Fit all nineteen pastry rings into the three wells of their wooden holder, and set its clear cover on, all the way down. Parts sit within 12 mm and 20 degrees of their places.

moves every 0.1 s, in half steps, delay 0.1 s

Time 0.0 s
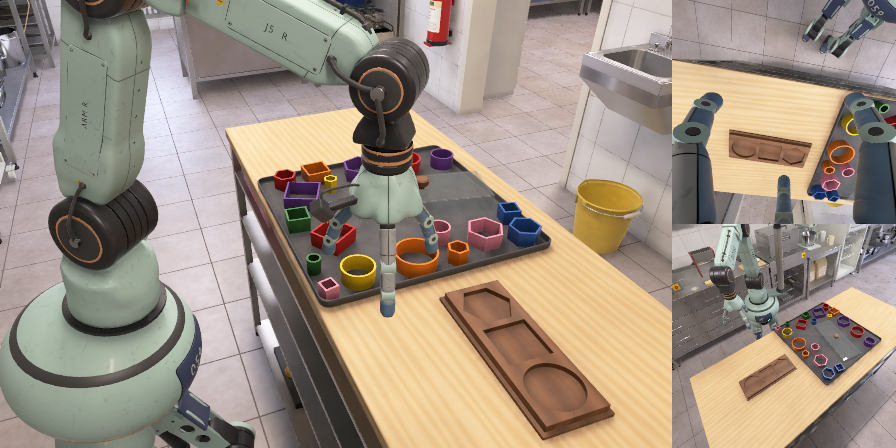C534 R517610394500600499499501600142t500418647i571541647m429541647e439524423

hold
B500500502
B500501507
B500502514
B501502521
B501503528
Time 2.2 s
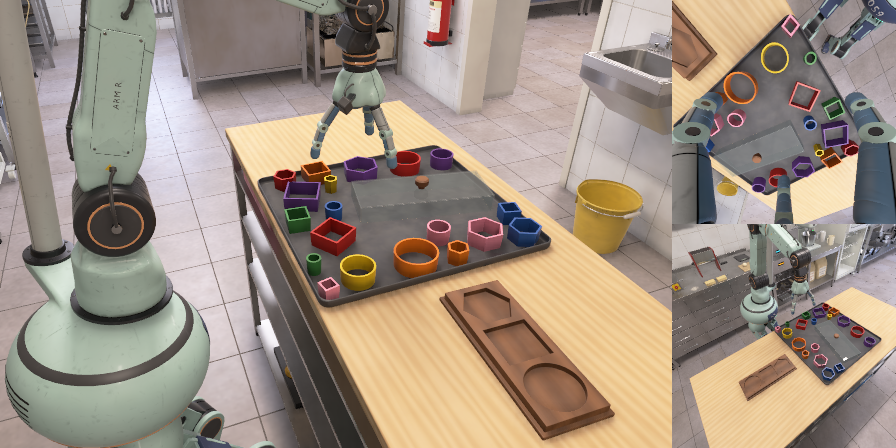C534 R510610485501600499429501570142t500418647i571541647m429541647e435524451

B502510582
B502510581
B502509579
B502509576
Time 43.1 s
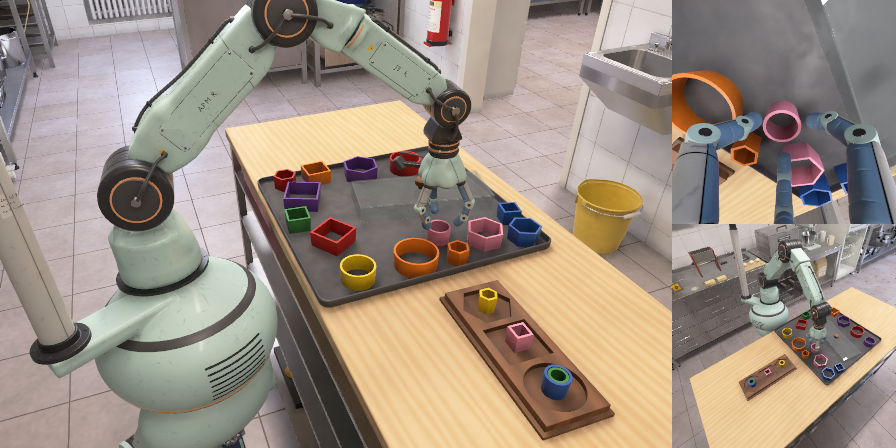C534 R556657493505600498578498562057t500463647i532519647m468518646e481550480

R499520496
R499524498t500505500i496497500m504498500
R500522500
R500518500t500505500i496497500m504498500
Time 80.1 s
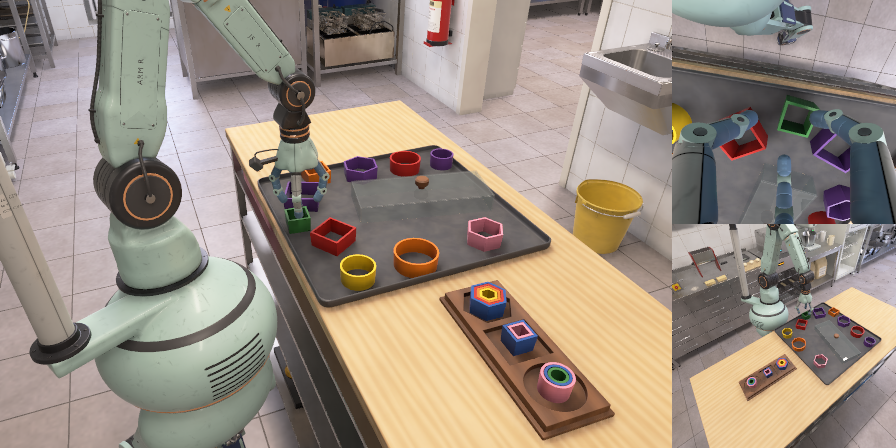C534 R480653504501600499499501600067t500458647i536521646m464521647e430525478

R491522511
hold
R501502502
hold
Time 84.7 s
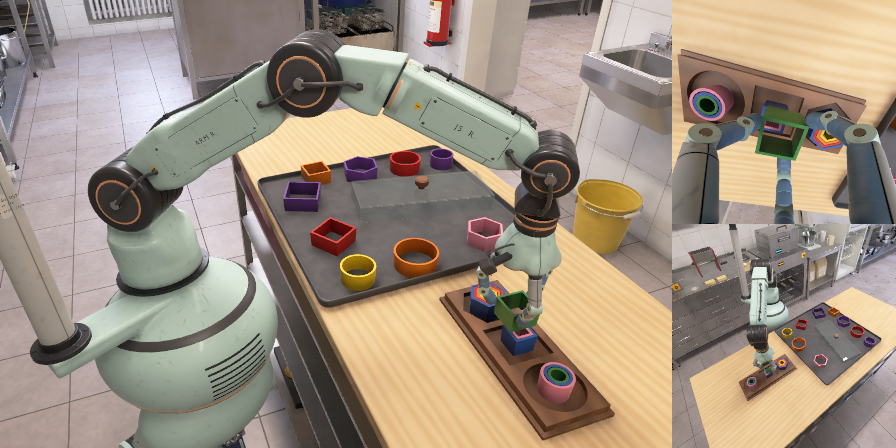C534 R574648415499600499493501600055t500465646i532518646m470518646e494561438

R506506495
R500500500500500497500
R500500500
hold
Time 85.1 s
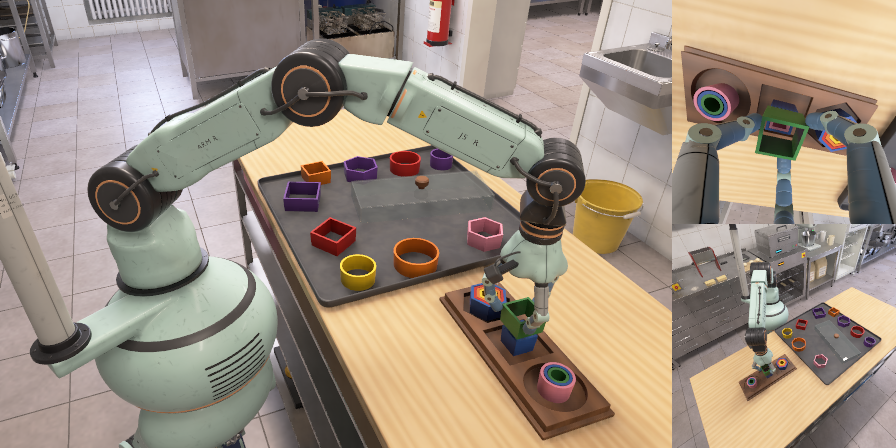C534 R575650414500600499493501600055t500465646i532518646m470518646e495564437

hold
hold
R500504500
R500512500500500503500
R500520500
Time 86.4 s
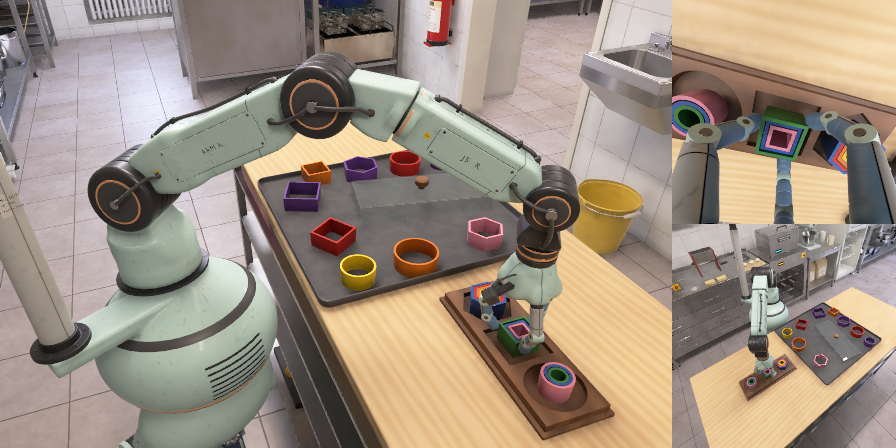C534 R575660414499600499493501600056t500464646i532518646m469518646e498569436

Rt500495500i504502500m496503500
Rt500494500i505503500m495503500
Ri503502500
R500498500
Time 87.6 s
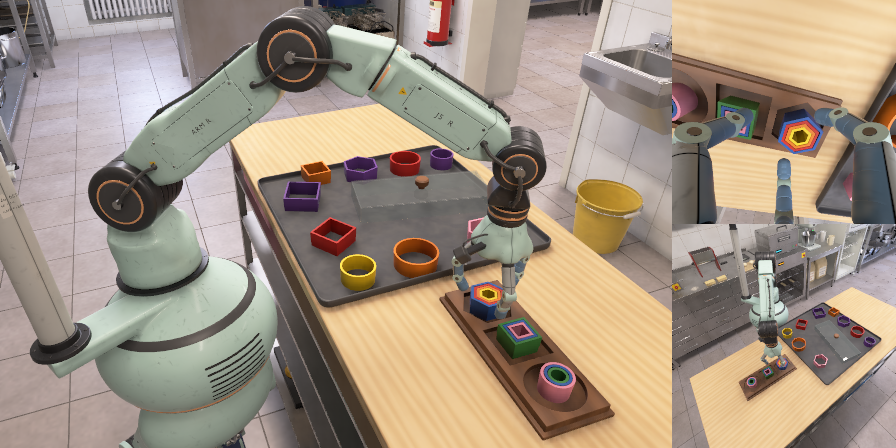C534 R565652430500600499493501600079t500453646i541524646m459524646e489553447

R432498608
R432500608
R433500609501498502500
R434498608
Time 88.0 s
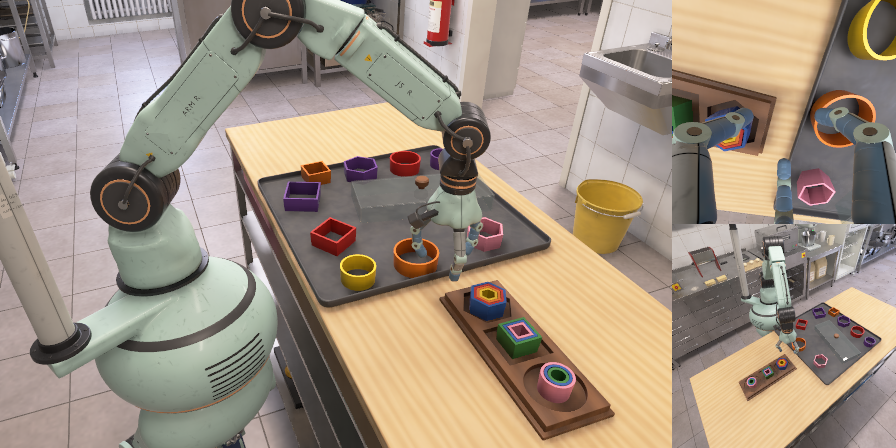C534 R551652454500600499492501600079t500453646i541524646m459524646e478543460

R433498607501498502500
R433500607
R433500609501498502500
R434500608
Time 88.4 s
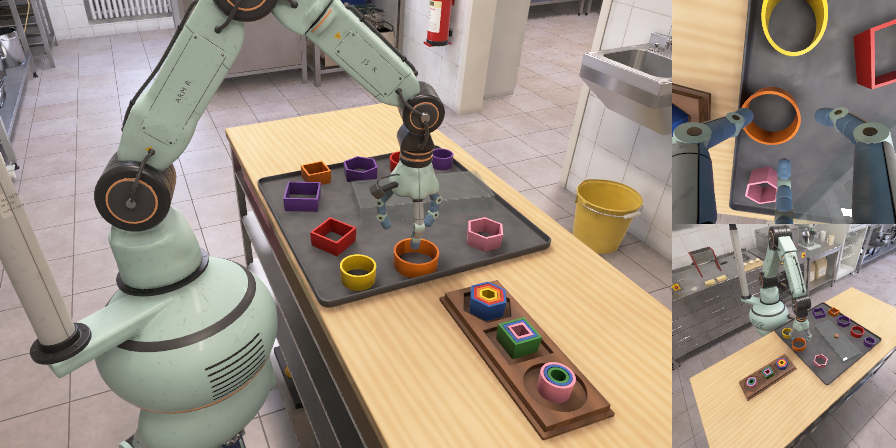C534 R536652478500600499490501600079t500453646i541524646m459524646e468537472

R433500607501498502500
R433500609
R434500608501498502500
R434498608503498500500
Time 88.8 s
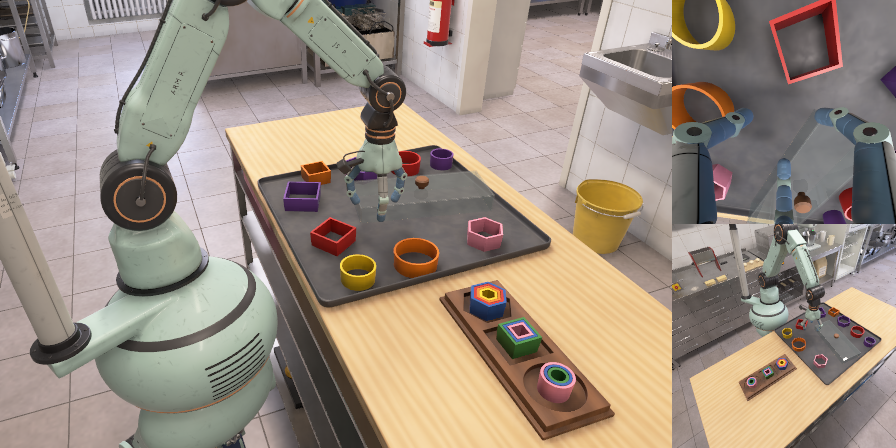C534 R521652502500600499489501599079t500453646i541524646m459524646e458535482

R433500609503498500500
R434500608501498502500
R434500608501498502500
R433500609
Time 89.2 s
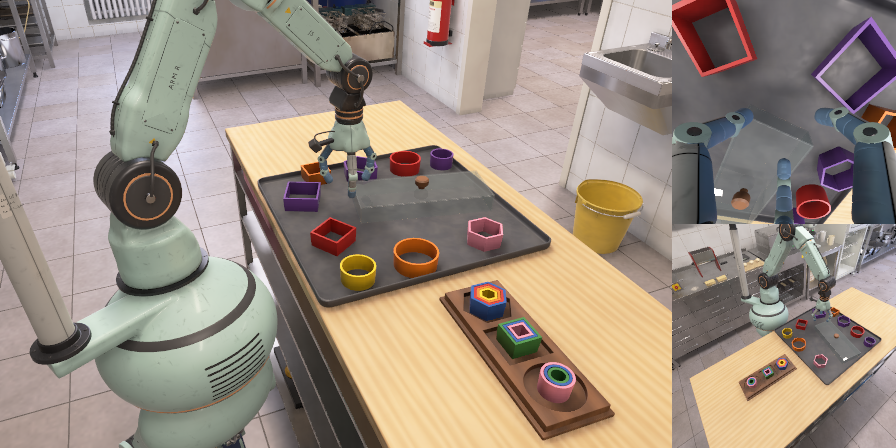C534 R507652525500600499488501599079t500453646i541524646m459524646e449535492

R434500608
R436500607503498500500
R443504596
R452512580
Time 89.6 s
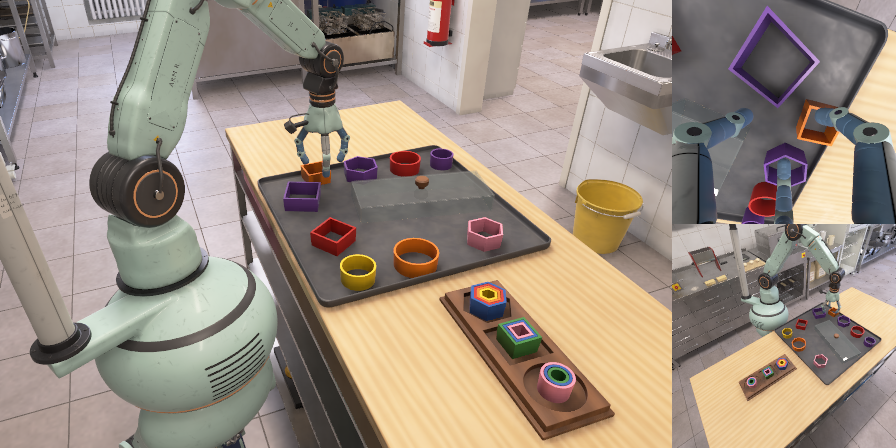C534 R492652549500600499487501599079t500453646i541524646m459524646e443538501

R473524549
R490532519
R498524504
hold
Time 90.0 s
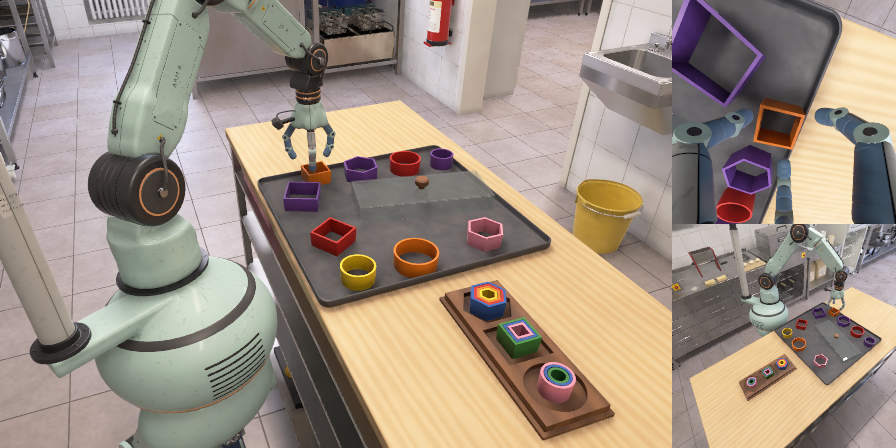C534 R485656560500600500487500599079t500453646i541524646m459524646e441542507

hold
hold
R506506500500498500500
R508512501
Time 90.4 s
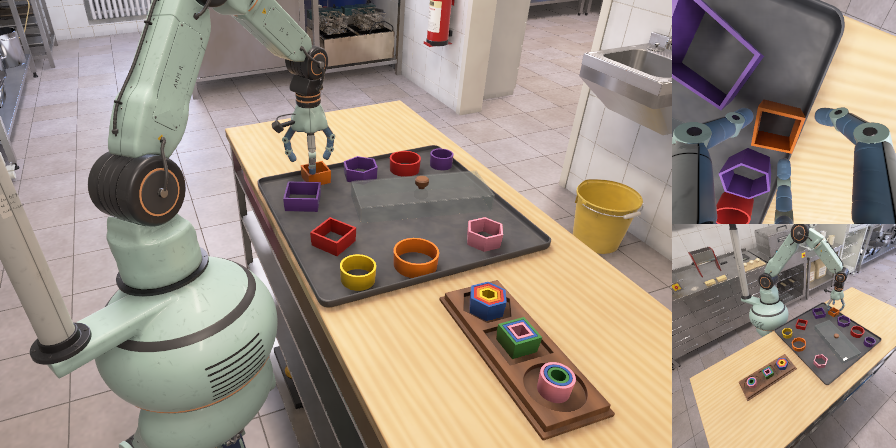C534 R485657560500600500486500599079t500453646i541524646m459524646e442542508

R506516500
R503516500t500505500i496498500m504497500
R500514500
R499512498t500505500i496498500m504498500
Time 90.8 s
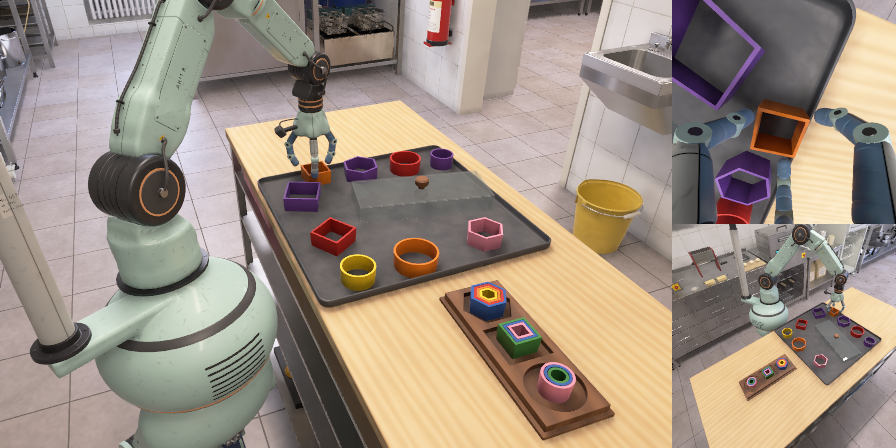C534 R487661560500600500486500599075t500455646i540523646m460523646e443544509

R500508500t500505500i496498500m504498500
Rt500501500i499499500m501500500
Rt500503499i495497499m505497499
Rt500506498i490494498m509495498
Rt500509499i488493498m512493498
Rt500508499
R500496500
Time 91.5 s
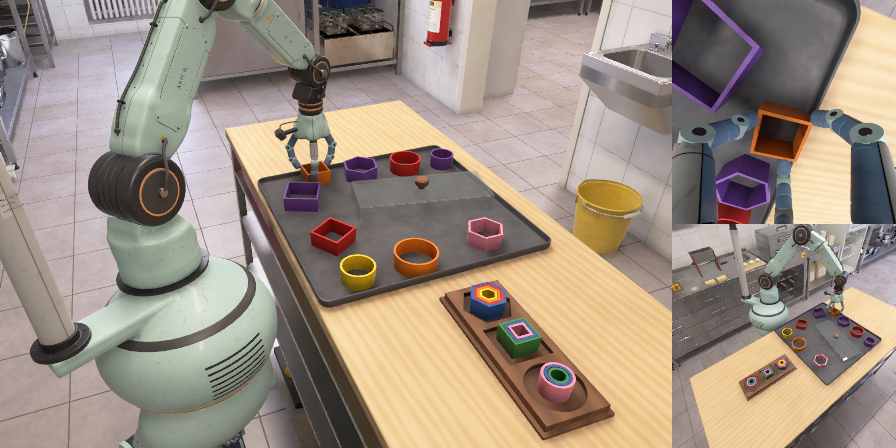C534 R486662560500600500486500599067t500459646i536521646m463520646e444544510

R500480500m511495498
R502458499
R504434492
R512420480
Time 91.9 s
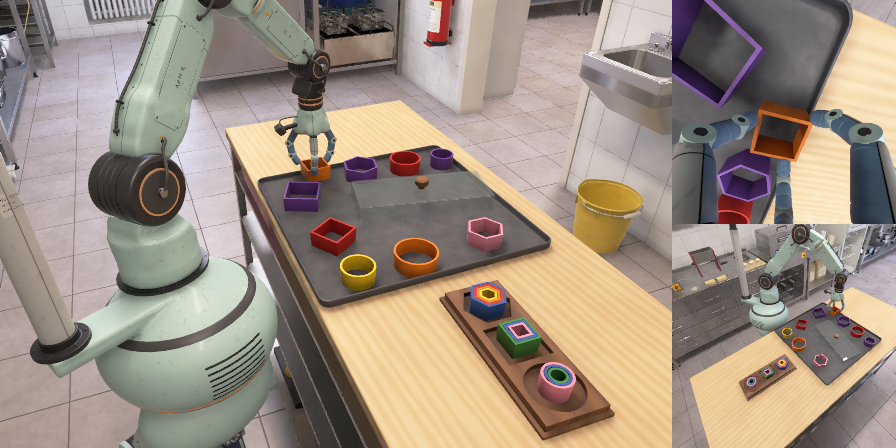C534 R487658560500600500486500599067t500459646i536521646m464520646e442542508

R534440445
R555470411
R568490395498502501500
R570498391
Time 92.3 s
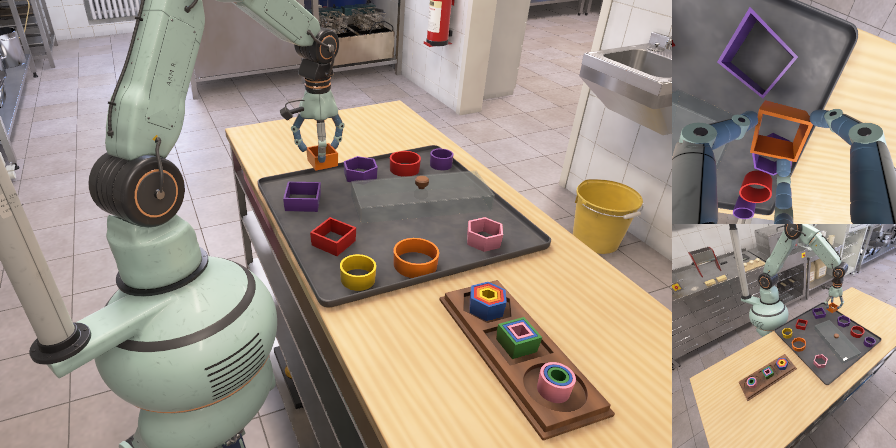C534 R493645549500600501486499599067t500459646i536521646m464521646e442536498

R567500391
R566500389499502498500
R569502389
R569502389
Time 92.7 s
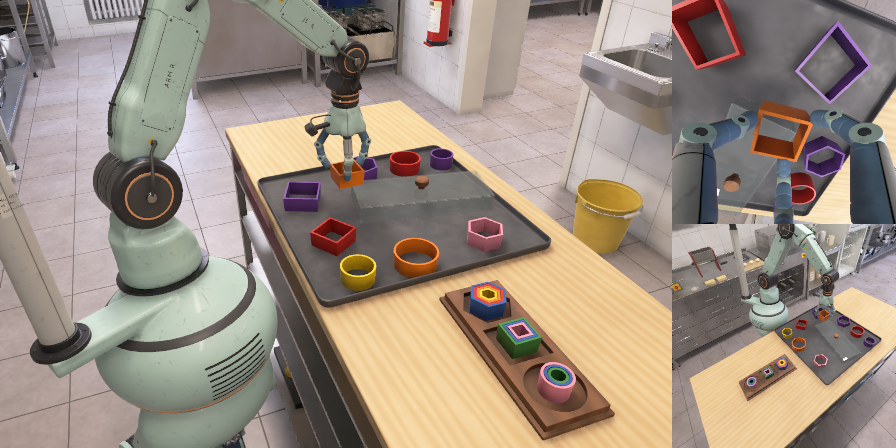C534 R508645525499600501487499599067t500459646i536521646m464521646e447533489

R569502389
R567502391497502500500
R569500389
R569500389499502498500
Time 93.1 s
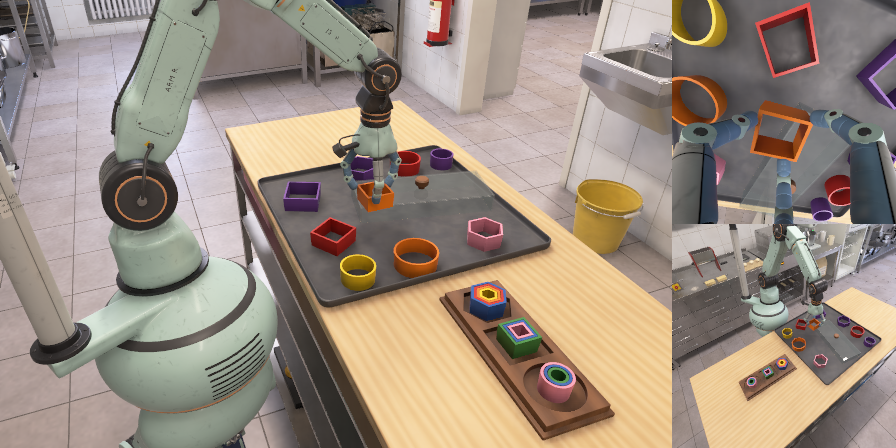C534 R521645504499600501487499599067t500459646i536521646m464521646e455533480

R569502389499502498500i488495498
R569502389
R568502392
R570500391499502498500
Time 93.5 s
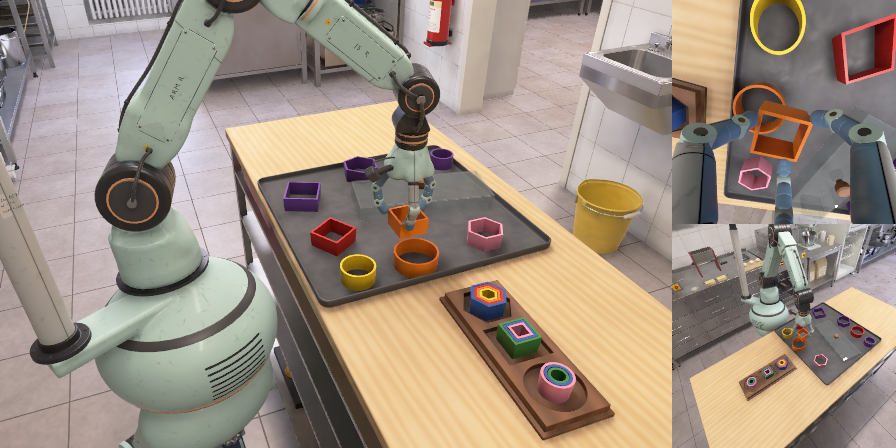C534 R535645479499600501489499599067t500459646i536521646m464521646e466536470

R569500389
R569502389499502498500
R569502389
R567502391
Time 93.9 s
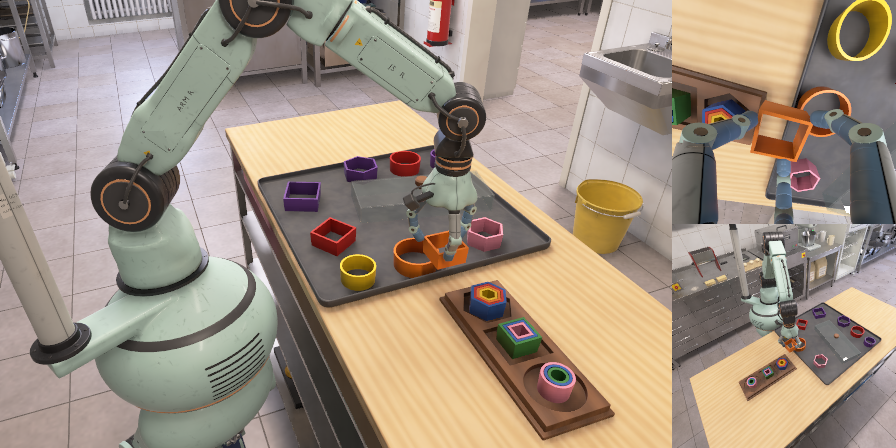C534 R550645455499600500490499599067t500459646i536521646m464521646e477542458

R567502391
R567502393499502498500
R560506404
R551510418
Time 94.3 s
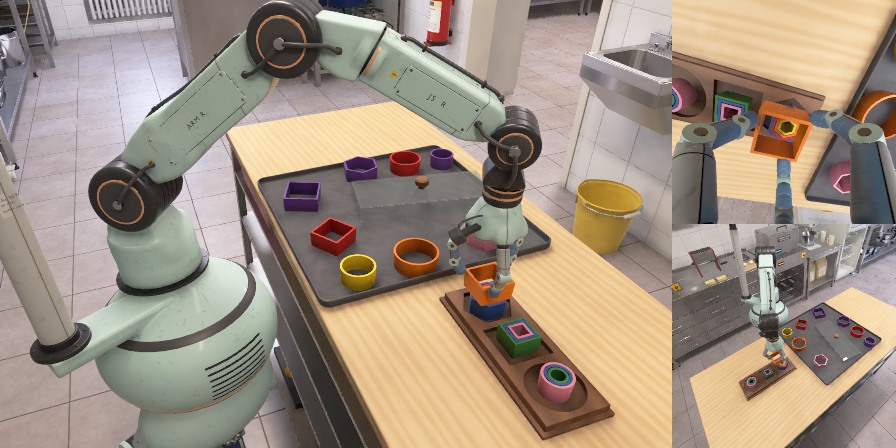C534 R566645428499600500491500600067t500459646i536521647m464521646e488553445

R537516442
R524520464
R511514482
hold
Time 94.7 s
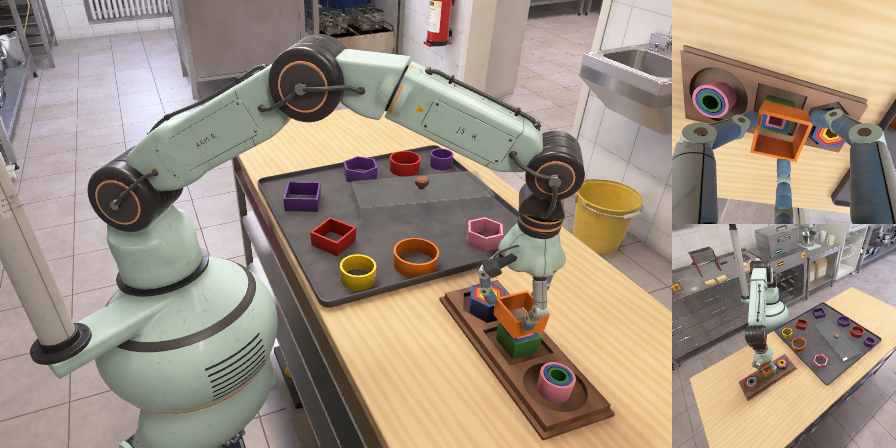C534 R575648414499600500491500600067t500459646i536521647m464521646e495563437

hold
hold
R500506500
R500512500497500500500
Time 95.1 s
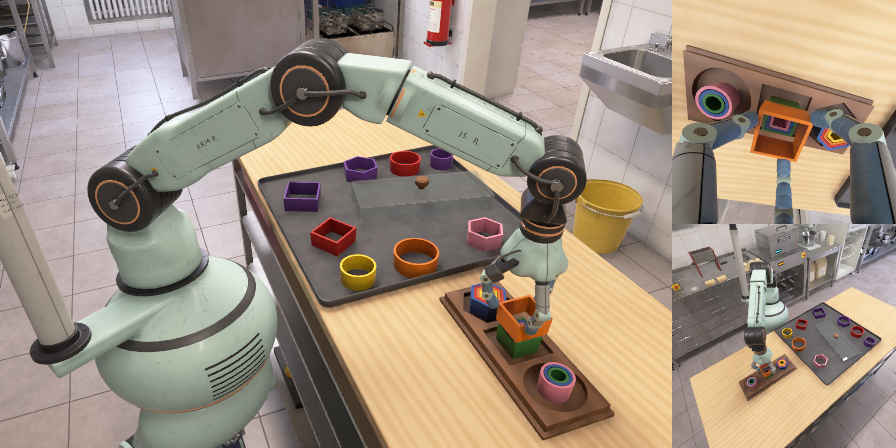C534 R575648414500600500491500600067t500459646i536521647m464521646e495564436

R498518501
R498522501500500500500
R500526500
R500526500
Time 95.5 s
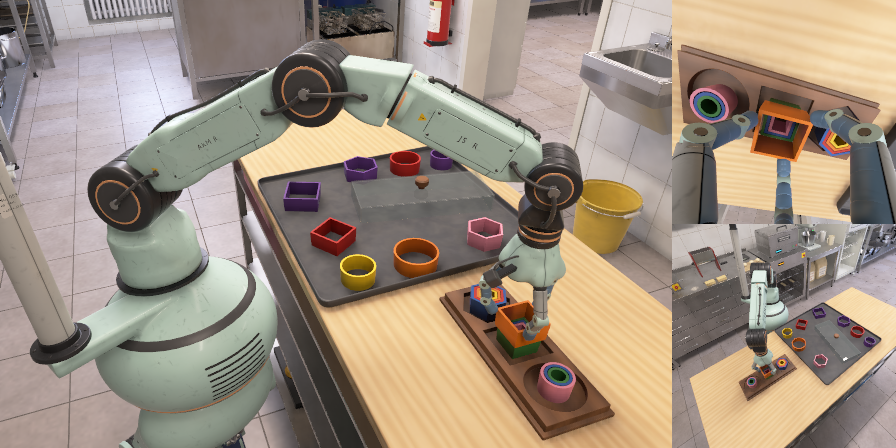C534 R575652414500600499491501600067t500459646i536521647m464521646e496565437

R500528500
R500528500t500505499i491496498m509497498
R500520500t500502500i497498500m503499500
R500510500t500499500i501501500m499500500
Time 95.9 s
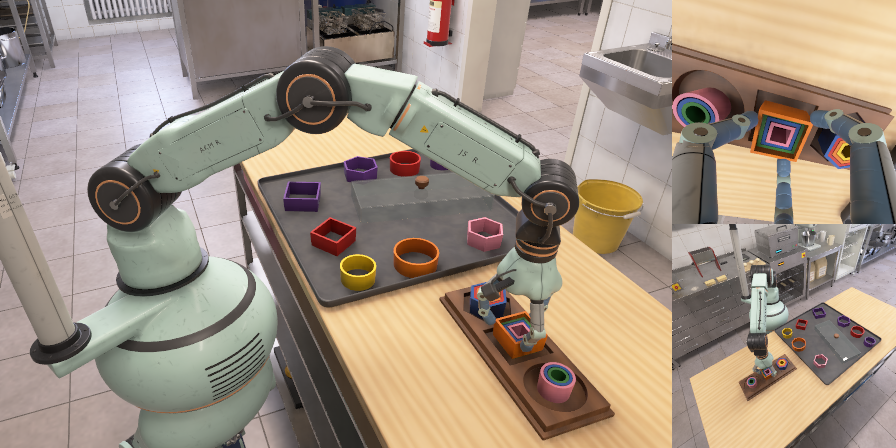C534 R575658414500600499491501600067t500459646i536521646m464521646e497567436

Rt500497500i503502500m497501500
Rt500495500i504502500m496502500
Rt500493500i505503500m495503500
Rt500496500i503501500m497502500
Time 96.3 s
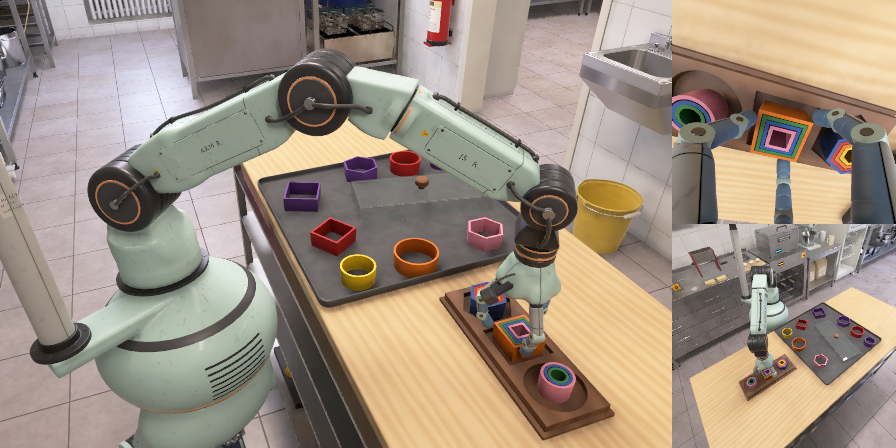C534 R575660414500600499491501600073t500456647i539523647m461522647e497568436

R500496500t500501500i499500500m501500500
R500480500t500506499i494496499m507497499
R500460506500502500500t500504500i496498500m504498500
R499446530502510499500
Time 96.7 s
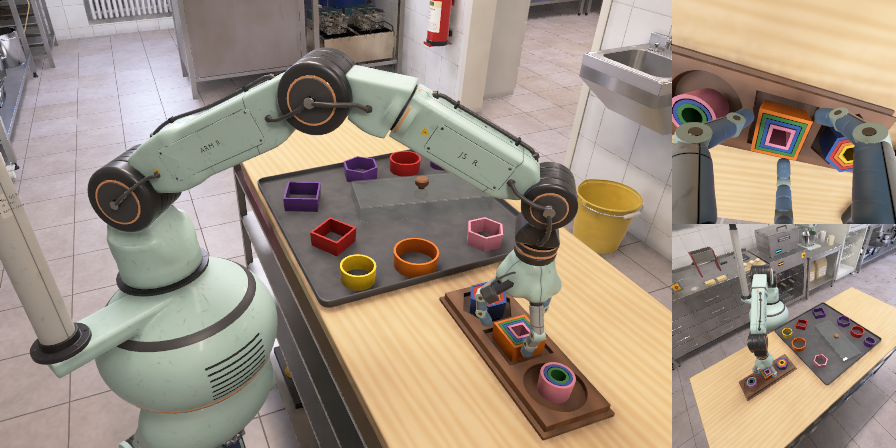C534 R575658414500600499491501600075t500455646i540523647m460523646e497567436

R499442561502520499500t500505499i494496499m506497499
R497458595503528497500t500502500i497498500m503499500
R496478619505534496500t500500501i500500501m500500501
R495492627505538496500t500498501i502502501m498501501
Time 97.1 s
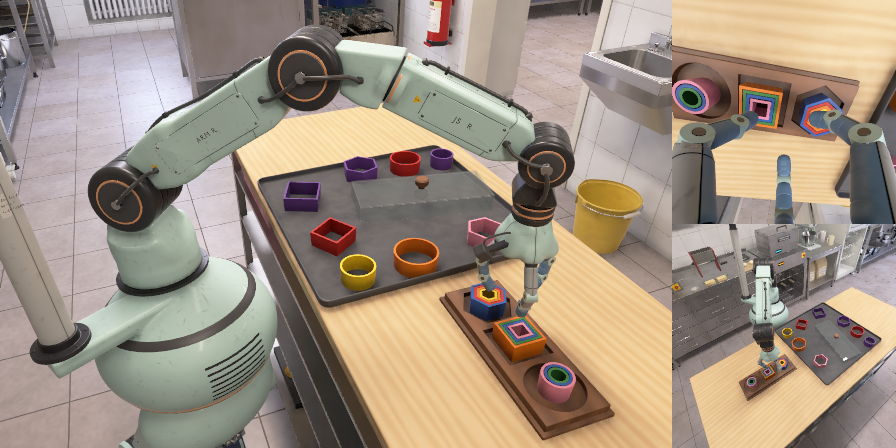C534 R575647426501600500505500600064t500459646i534520646m466520646e493559443

R495498630506542498500
R495500630507546496500
R495500627507548496500
R495498627509550498500
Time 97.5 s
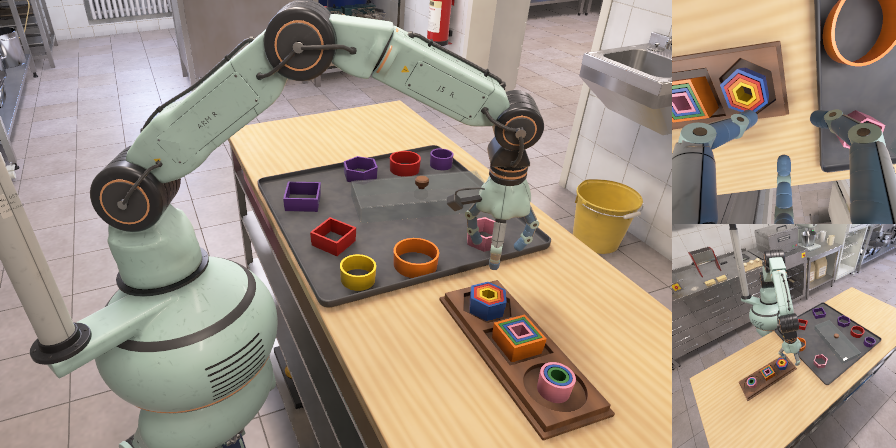C534 R574646455505600503536495593068t500458647i536521647m464521647e490554457

R494500629510552497500
R494500629510554497500
R494500629512554498500
R495500630513556497500
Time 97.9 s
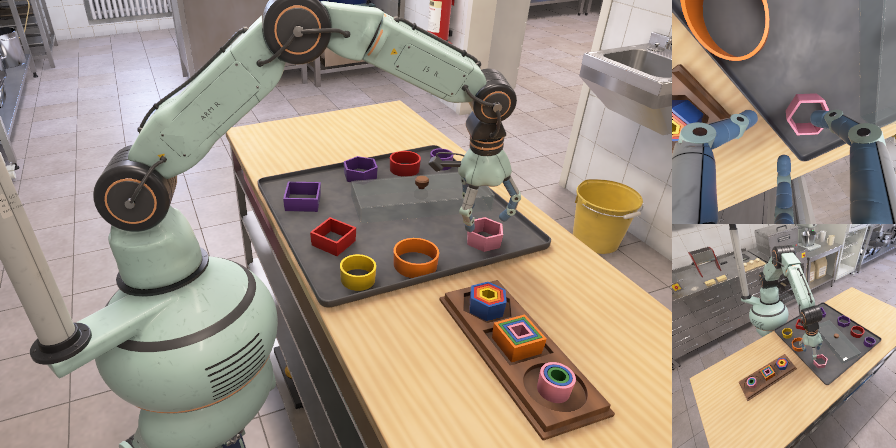C534 R573646479509599506565490576068t500458647i536521647m464521647e487553471

R497502629514556498500
R495500627514554498500
R495500627514552498500
R495500630516552500500
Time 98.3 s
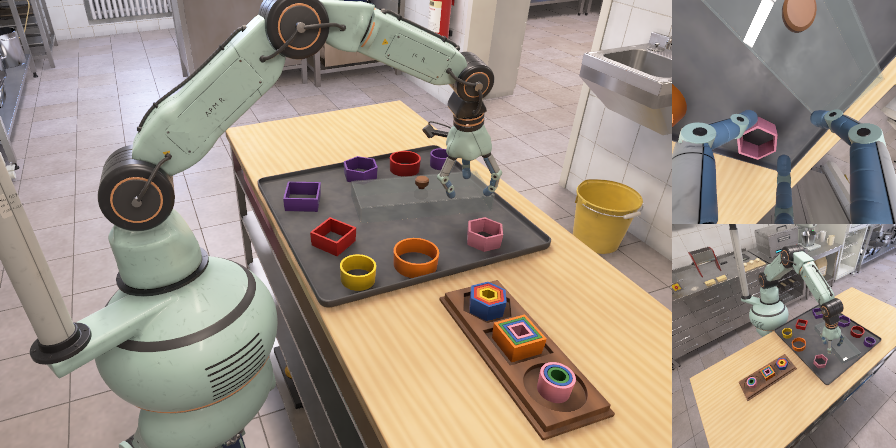C534 R572646511515598510591482537068t500458647i536521647m464521647e485556483

R495504630514550501500
R495506627514546501500
R495512627516544500500
R497520626513540500500
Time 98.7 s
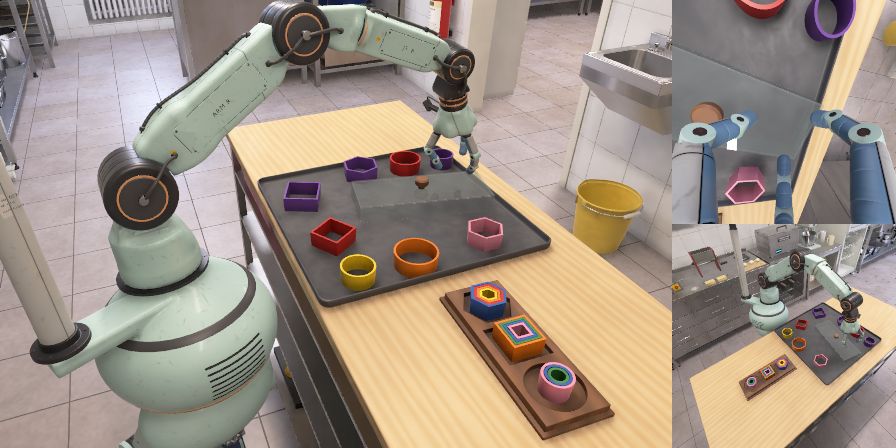C534 R572646536518597513598481503068t500458647i536521647m464521647e484564496

R496526622511536501500
R495530612511530501500
R498530593510522499500
R500524571507516499500
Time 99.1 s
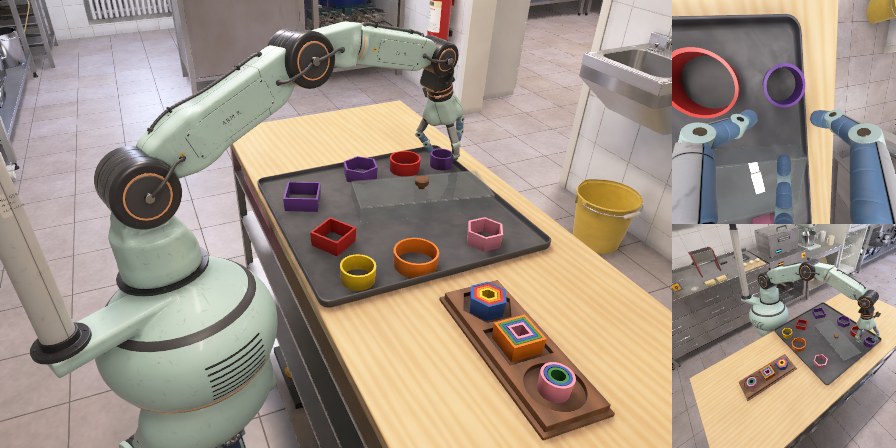C534 R571651567522596516594483470068t500458647i536521647m464521647e486580508

R499518548506510500500
R501510526
hold
hold
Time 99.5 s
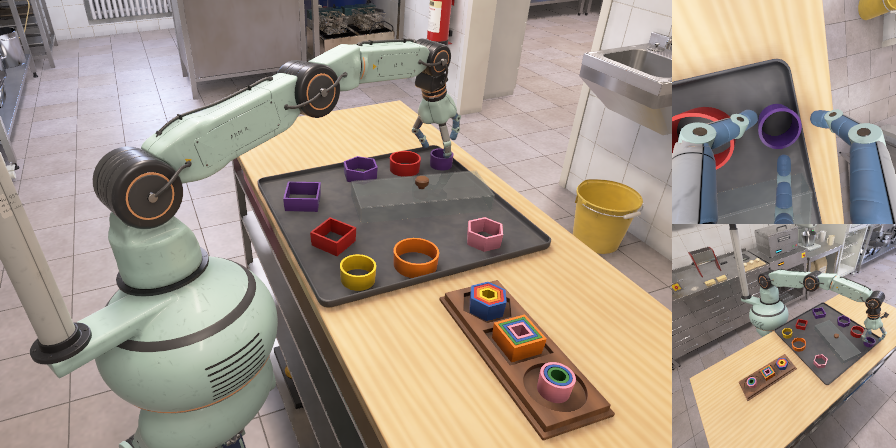C534 R570655578524596518591485462068t500458647i536521647m464521647e488595513

hold
hold
hold
R502506496
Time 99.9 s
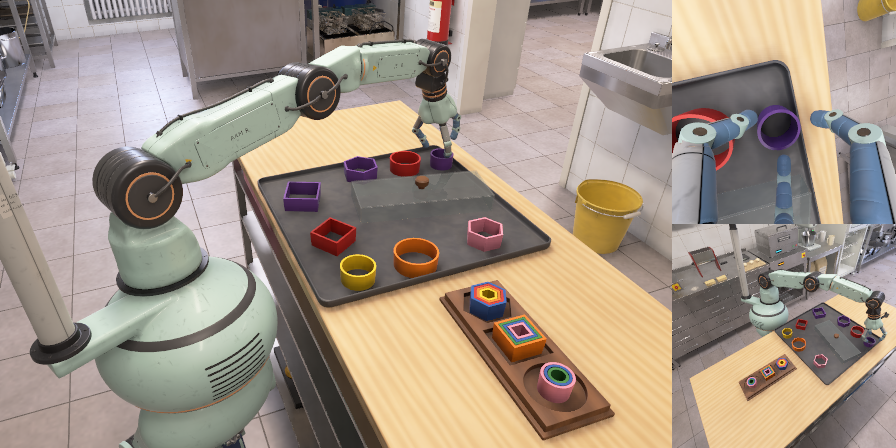C534 R571655578524595518591485462068t500458647i536521647m464521647e488596513

R503514495
R502528496
R502540499t500505500i495497500m505497500
R500536500
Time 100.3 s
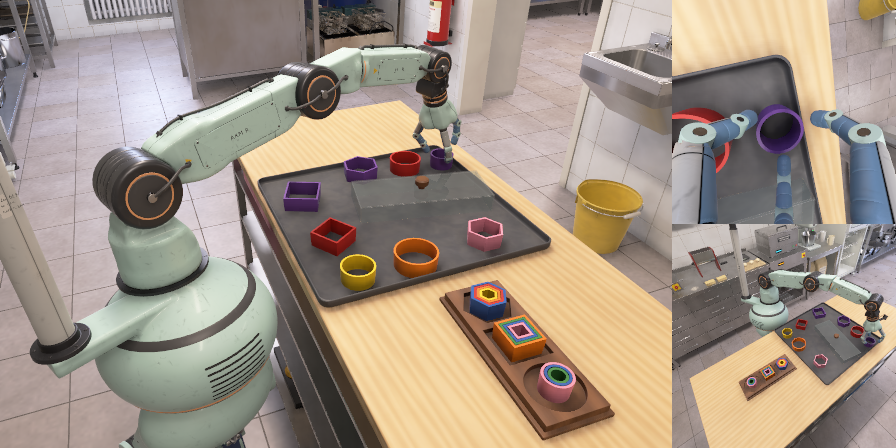C534 R571660577524595518591485462068t500458647i536521647m464521647e488595513

R500526500t500505500i495497500m505497500
R500512500t500505500i496497500m504498500
Rt500505499i494496498m507496498
Rt500510497i487492496m513493496
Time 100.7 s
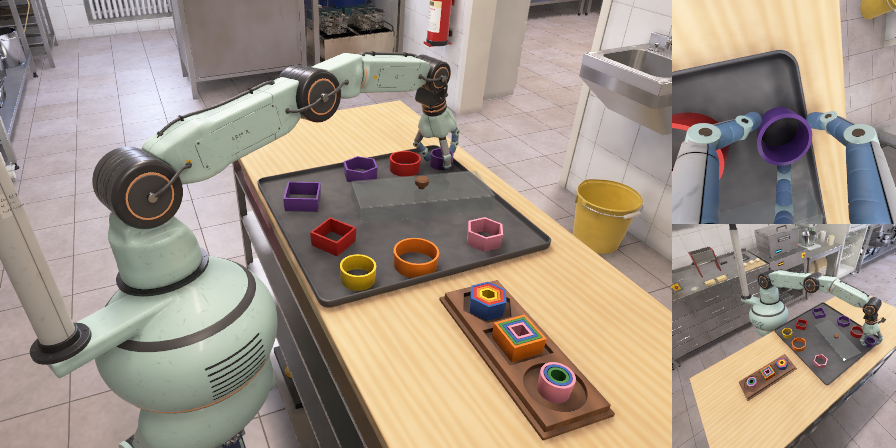C534 R571664577524595518591484462058t500463647i532519647m468518647e488597513

Rt500514495i482489493m517490493
R500498500t500513496i483490494m516490494
R500480500
R500458497
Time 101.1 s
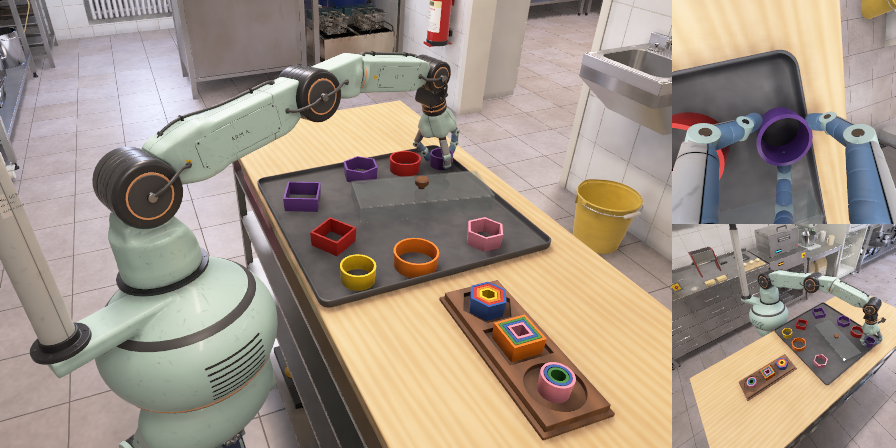C534 R571664577524595518591485462054t500464646i530518646m470518646e488597513

R501434486500502500500
R503424469500504500500
R506446432500504500500
R508476396498506501500
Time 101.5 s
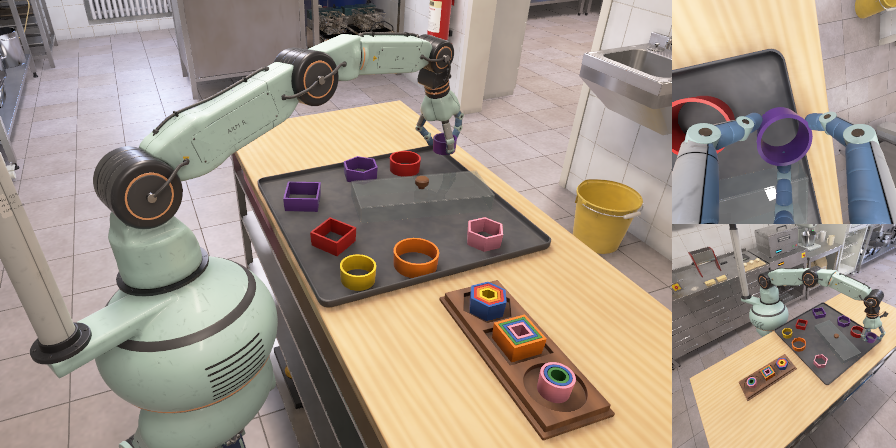C534 R571650572524595518591484460054t500464646i530518646m470518646e487588511

R510492376498508501500
R509498372498508501500
R509500372500510503500
R509500372500510503500
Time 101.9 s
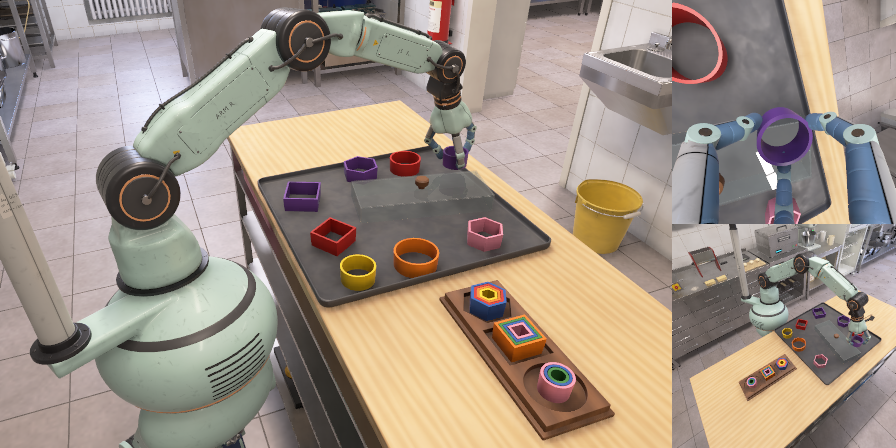C534 R573649545525595517588485456054t500464646i530518646m470518646e484567499

R511498370498512501500
R511498370497512503500
R510500373497512503500
R509500372497512503500
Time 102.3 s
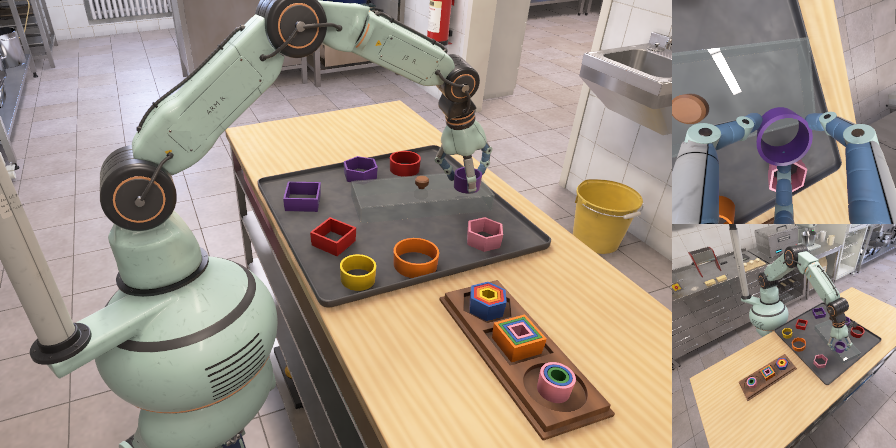C534 R575649517525596514584486448054t500464646i530518646m470518646e484557487

R509500374498512501500
R510500373498512501500
R512500372498512501500
R510500373498514501500
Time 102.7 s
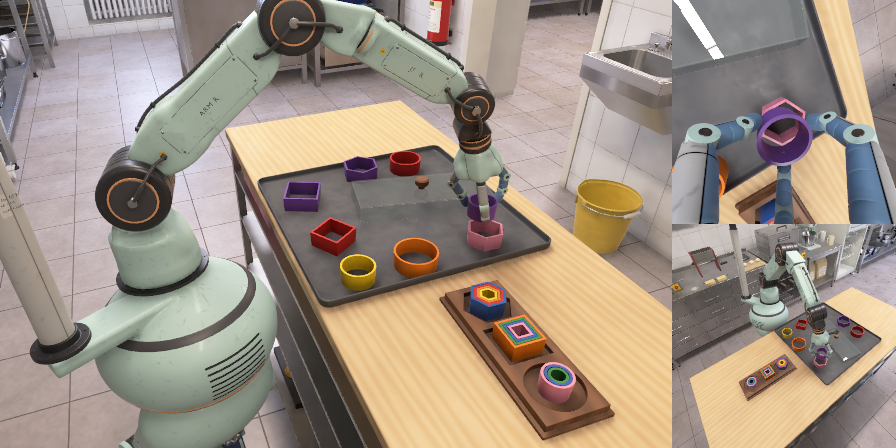C534 R577649489525596512580487441054t500464646i530518646m470518646e484552474

R509500372498514501500
R509498372498512501500
R510500373498512501500
R510500373498512501500
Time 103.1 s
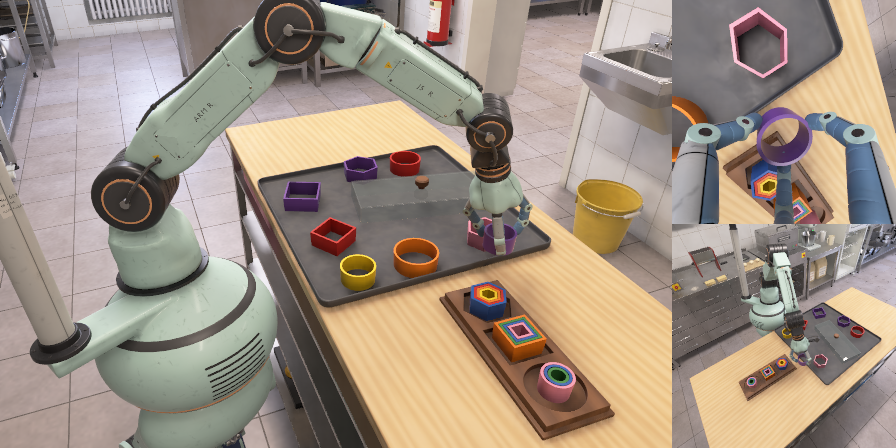C534 R579649464525596509574487434054t500464646i530518646m470518646e486551461

R512500372498512501500
R510502373498512501500
R510500373498512501500
R509500372498510501500
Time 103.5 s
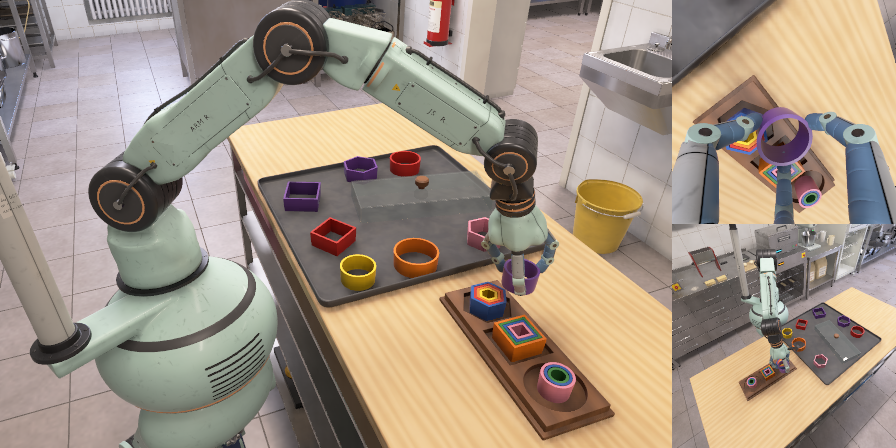C534 R581649433525597507568488427054t500464646i530518646m470518646e488553447

R510500373497508500500
R510502376497508500500
R509502384500508500500
R507504400500506500500
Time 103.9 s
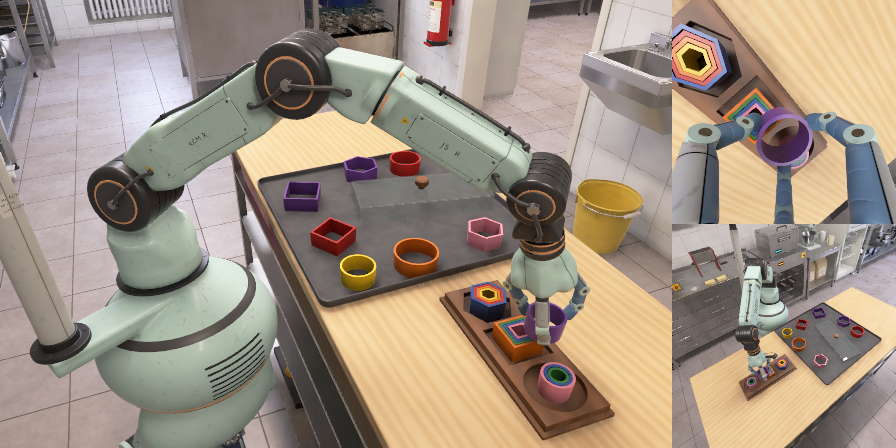C534 R583649405524597504563488423054t500464646i530518646m470518646e491560433

R506506424499504498500
R504508449
R502506475
hold
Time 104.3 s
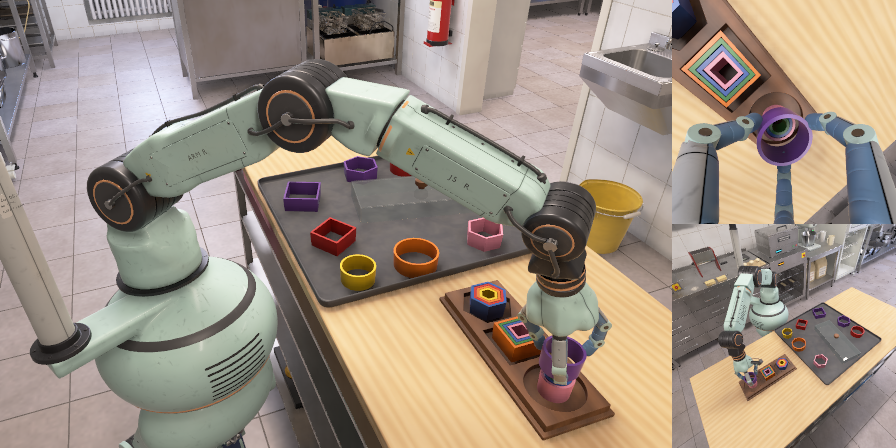C534 R584650391525597504561488422054t500464646i530518646m470518646e493567423

R500500500
hold
R500502500500502500500
R500510500499502498500
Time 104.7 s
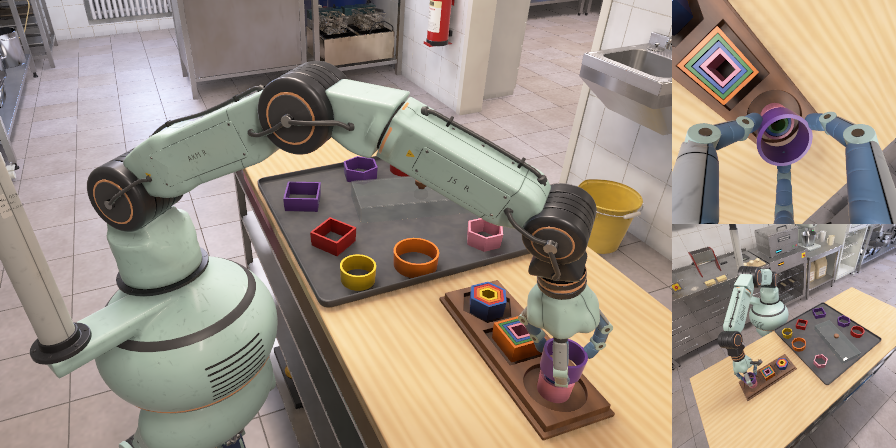C534 R584650390525597504561487422054t500464646i530518646m470518646e493567422

R498518501500500497500
R498522501
R499526498502500499500
R500526500
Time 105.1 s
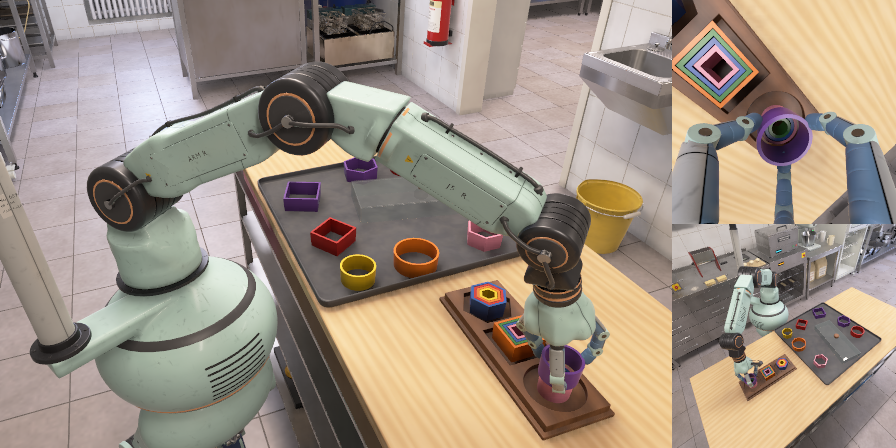C534 R584654390526596504560487421054t500464646i530518646m470517646e493568422

R502526499
R500524500
R500520500t500510497i487492496m512492496
R500514500t500504499i495497499m505497499
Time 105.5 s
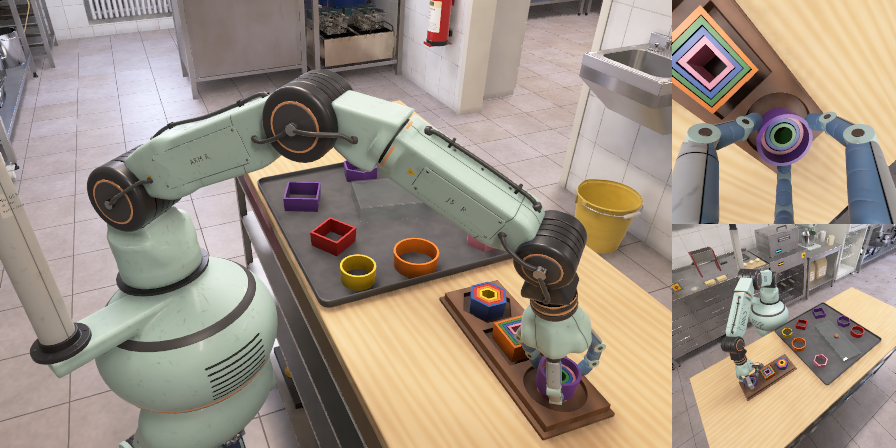C534 R584660390526596504560487421054t500464646i530518646m470517646e494570421

R500510500t500499500i501500500m499500500
Rt500497500i503502500m498502500
Rt500496500i504502500m496503500
Rt500494500i506503500m494504500
